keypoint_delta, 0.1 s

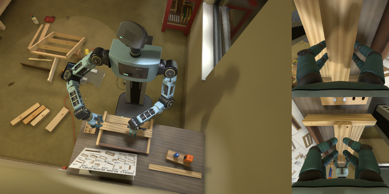R -246 1263 328, 37 93 -5, 15 0 99, 11, tips 19 -14 131, 19 14 131, -19 14 131, -19 -13 131. L 10 1354 297, -1 100 0, -16 0 -99, 56, tips 19 36 131, 19 -37 131, -19 -36 131, -19 36 131. Base. Camera 1441, 7 91 40, 100 -8 0

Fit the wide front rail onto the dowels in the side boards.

R500500500499500495500500504t500500500i500500499m500500500r500499500 L500504500501499515497499486t500456483i500561456m500561457r500438459 B500500500
